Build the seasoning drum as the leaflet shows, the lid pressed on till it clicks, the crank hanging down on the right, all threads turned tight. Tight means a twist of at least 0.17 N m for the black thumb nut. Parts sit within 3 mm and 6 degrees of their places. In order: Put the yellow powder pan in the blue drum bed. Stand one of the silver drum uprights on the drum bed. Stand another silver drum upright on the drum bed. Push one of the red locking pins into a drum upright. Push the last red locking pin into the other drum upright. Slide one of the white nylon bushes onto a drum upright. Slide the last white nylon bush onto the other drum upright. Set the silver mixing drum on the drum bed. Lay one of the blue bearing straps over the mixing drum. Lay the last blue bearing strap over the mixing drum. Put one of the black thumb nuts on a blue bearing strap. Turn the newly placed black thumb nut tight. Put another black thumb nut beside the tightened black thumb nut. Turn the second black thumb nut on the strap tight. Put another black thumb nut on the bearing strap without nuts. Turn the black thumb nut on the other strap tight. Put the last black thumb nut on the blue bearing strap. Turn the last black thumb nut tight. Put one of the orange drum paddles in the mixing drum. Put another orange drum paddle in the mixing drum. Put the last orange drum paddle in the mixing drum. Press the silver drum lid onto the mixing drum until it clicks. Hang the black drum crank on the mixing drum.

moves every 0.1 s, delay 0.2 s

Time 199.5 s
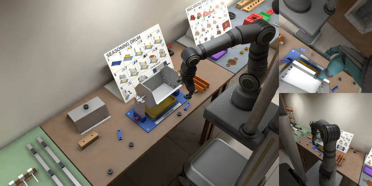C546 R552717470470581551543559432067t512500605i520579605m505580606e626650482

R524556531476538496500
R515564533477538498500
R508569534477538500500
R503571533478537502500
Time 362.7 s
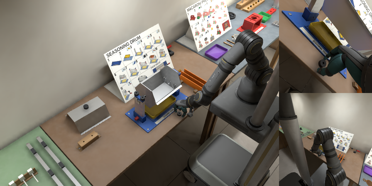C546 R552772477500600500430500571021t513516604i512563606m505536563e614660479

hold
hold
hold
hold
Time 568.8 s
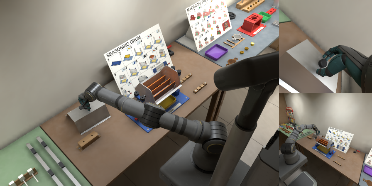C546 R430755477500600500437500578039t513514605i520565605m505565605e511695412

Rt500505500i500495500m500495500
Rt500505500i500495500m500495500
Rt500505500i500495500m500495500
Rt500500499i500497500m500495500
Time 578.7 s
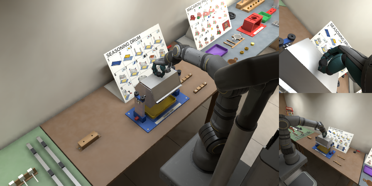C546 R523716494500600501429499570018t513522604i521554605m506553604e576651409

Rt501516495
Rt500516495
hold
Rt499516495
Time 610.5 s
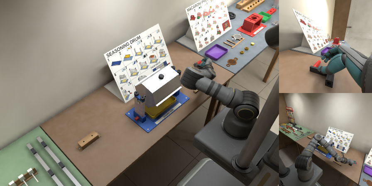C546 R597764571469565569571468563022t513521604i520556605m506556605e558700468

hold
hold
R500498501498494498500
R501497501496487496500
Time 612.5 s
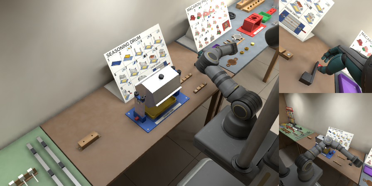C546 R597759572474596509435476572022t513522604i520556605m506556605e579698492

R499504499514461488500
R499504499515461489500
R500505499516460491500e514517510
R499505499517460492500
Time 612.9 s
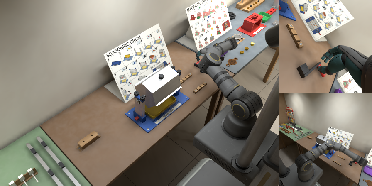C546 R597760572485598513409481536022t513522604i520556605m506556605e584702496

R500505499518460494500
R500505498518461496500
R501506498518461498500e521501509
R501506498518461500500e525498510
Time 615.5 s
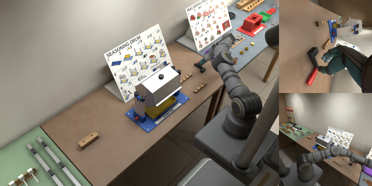C546 R596764572461585536429498429022t513522604i520556605m506556605e603708504

R501515501499501500500
R501521501
R501520500
R500514500
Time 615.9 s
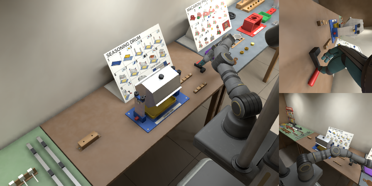C546 R597767572462585536429498429022t513522604i520556605m506556605e603709504

R500508500
R500503500
hold
hold
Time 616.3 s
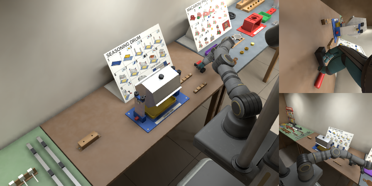C546 R597771572462585536429498430022t513522604i520556605m506556605e604712505

hold
Rt500502500i500497500m500497500
Rt500505500i500495500m500495500
Ri500495500m500495500
Rt500504500i500495500m500495500
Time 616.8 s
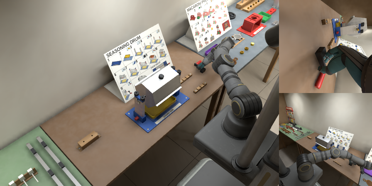C546 R597772572462585536429498430020t513523604i520555605m506555605e604712505

Rt500504500i500495500m500495500
Rt500504500i500495500m500495500
Rt499504500i500494500m500494500
Rt499501500i500494500m500494500
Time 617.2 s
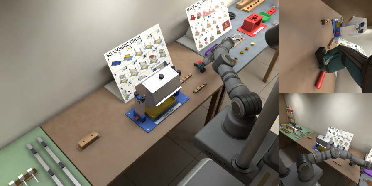C546 R597772572462585536429498430008t513528604i520549606m506549605e604712505

Rt500505499i499497499m499498499
Rt501514495i498495497m499496496
Rt503521491i497493495m499493494
Rt502515494i498495496m500495496
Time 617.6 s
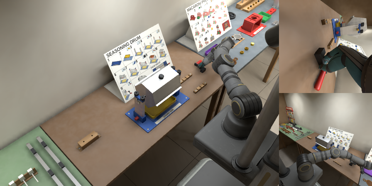C546 R597771572462585536429498430005t513528605i520545606m505546606e604712505

R500498500t502513495m499494497
R500488500t501512496i499492497
R498476498
R492464489497500497500e483471493
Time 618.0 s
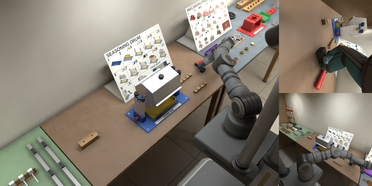C546 R597771572462585536429498430003t513531604i519547605m505547605e604712505

R485458478493500493500e475457487
R475460465488500489500e468447479
R469466454485500485500t502515494e464445472
R463473447482499483500t502517494i498491497m500493497e461453468
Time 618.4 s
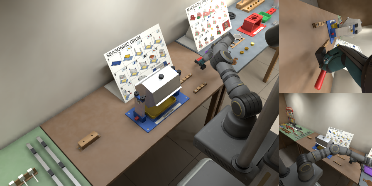C546 R595761568465588533428498430003t513530604i520546605m505546605e600705503

R461478443480499481500t502519492i498490496m500492496e463460466
R461482444479499480500i497490496m500491496e468468467
R462485446479499480500t502518493
R466488452481500481500
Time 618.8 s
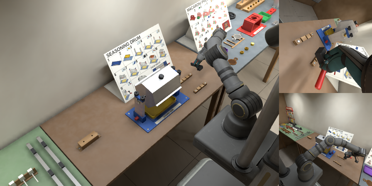C546 R584753552481597517428498431003t513531604i521546605m505546605e589690494

R471491459483500483500e483487478
R480494472488500488500e491491486
hold
Rt502515494i499491496m499493496
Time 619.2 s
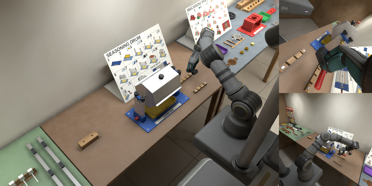C546 R575750537500600497428498431003t513531604i519546605m506546605e580683485

R499499498t502512495i499493497m499494497
hold
hold
B500499500
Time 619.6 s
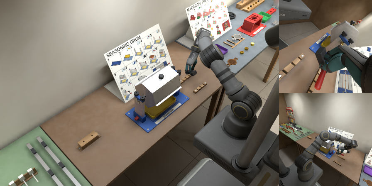C546 R573749535504600493428498431003t513530604i520546605m505546605e580682484

B503493500
B508481500
B513466500
B518454500
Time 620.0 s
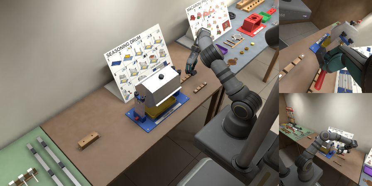C546 R573749536504600493428498431003t513530604i520546605m505546605e580682484

B521446499
B523442499
B523441499
B521445500
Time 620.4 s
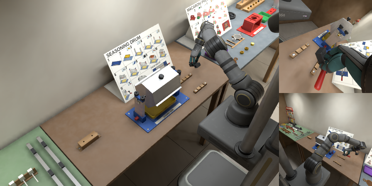C546 R582749555504600493428498431003t513530604i520546605m505546605e588682501

B518452500
B514463500
B509477500
Rt501512496m500495498
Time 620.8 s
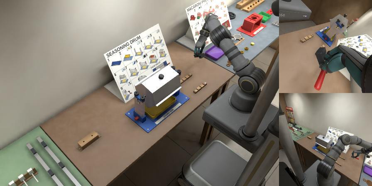C546 R593749576504600493428498431003t513530604i520546605m505546605e598682522

hold
hold
hold
hold
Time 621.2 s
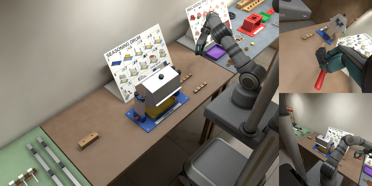C546 R594749579504600493428498431003t513530604i520546605m505546605e601682528

hold
R493498490496500496500
R484497478492500492500
R473495464486500486500e488494484
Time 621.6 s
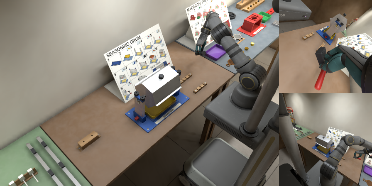C546 R594749579504600493428498431003t513530604i520546605m505546605e601682528

R466494453482500482500e486494481
R461493447480500480500t501514495i499492497m500493497e488493482
R459494443479500478500t501516494i498491496m500492496e487497483
R457494441478500479500t502518493i498490496e489499485
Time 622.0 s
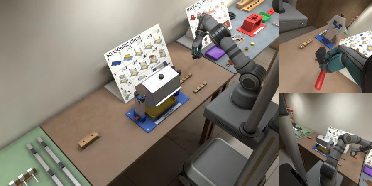C546 R587748568517596479427498431003t513530604i520546605m505546605e598680524

R457495441479500479500i498491496e490501489
R458496444481500481500e491502491
R460497448483500484500m498491496e490504491
R464498455486500487500e492504494
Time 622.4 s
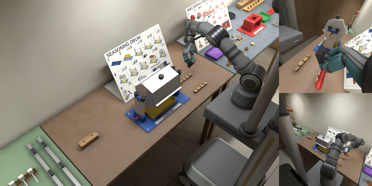C546 R574746549538583459427499432003t512531604i520545605m507546605e594680519

R469498463489500490500t502515494i498493497m498493496e494504496
R479499476t502513496i498494498m499494497
Rt502512496i499494498
R496499495499501499500
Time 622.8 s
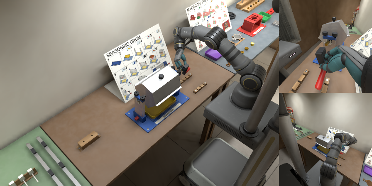C546 R563745535549570448427500431003t512530604i520546605m505546605e591681517

Ri499493497
hold
hold
hold
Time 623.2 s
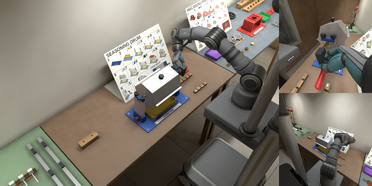C546 R561745533550568447427500432003t512530604i520546605m505546605e591681517

hold
R501500501
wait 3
R501499501
Rt503513495
hold
hold
Rt502512496
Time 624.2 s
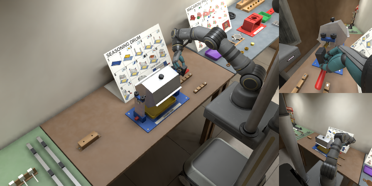C546 R562745533550568446427500432003t513530604i520546605m505546605e591681517

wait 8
R500500500
R498500498500502501500
R496499497500503502500
R495499495500504502500
R495499495
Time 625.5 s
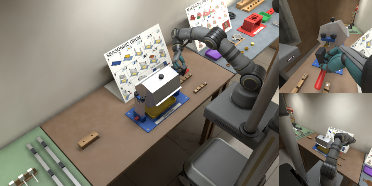C546 R561745533550568446427500432003t513530604i520546605m505546605e591681517

R495499495
R495499495500500501500
R495499495
R494499495
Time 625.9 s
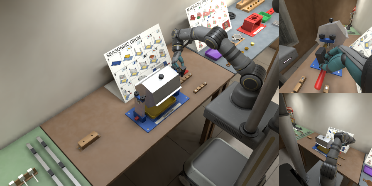C546 R560745531547569445424499435003t513530604i520546605m505546605e591680516

R494499495
R494499495
R495500495
R495500494
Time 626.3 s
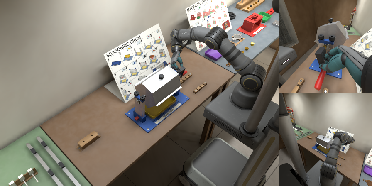C546 R558745530547569445425498434003t513530604i520546605m505546605e591680515

R495500494
R495499495
R496499497
hold
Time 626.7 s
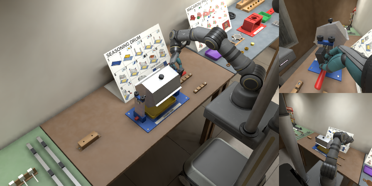C546 R556745528546569445425498434003t513530604i520546605m505546605e590679514

hold
hold
hold
R501500500t501508497i499496498m500496498
